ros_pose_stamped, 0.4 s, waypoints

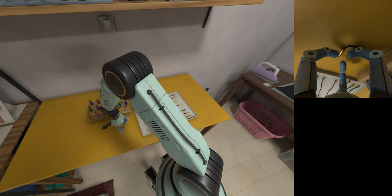R 413 138 19, -5 -10 -99, 92 -40 0, 26, tips 0 -21 133, 18 10 133, -18 11 133. Base. Head -34 49. Camera 38 167 713, 55 -37 -75, -56 -83 0
pose: {position: {x: 0.4132, y: 0.1384, z: 0.0185}, orientation: {x: 0.835, y: 0.547, z: -0.047, w: 0.031}}
gripper: {position: 0.0261}
thumb: {thumb_x: 0.0000, thumb_y: -0.0211, thumb_z: 0.1329}
index: {index_x: 0.0180, index_y: 0.0104, index_z: 0.1330}
middle: {middle_x: -0.0184, middle_y: 0.0107, middle_z: 0.1330}
base: {forward: 0.0000, left: 0.0000, turn_left: 0.000}
head: {pan: -0.594, tilt: 0.852}

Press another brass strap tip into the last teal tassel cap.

pose: {position: {x: 0.4122, y: 0.1386, z: 0.0125}, orientation: {x: 0.832, y: 0.551, z: -0.053, w: 0.028}}
gripper: {position: 0.0128}
thumb: {thumb_x: 0.0000, thumb_y: -0.0151, thumb_z: 0.1289}
index: {index_x: 0.0090, index_y: 0.0054, index_z: 0.1270}
middle: {middle_x: -0.0094, middle_y: 0.0057, middle_z: 0.1270}
head: {pan: -0.593, tilt: 0.851}
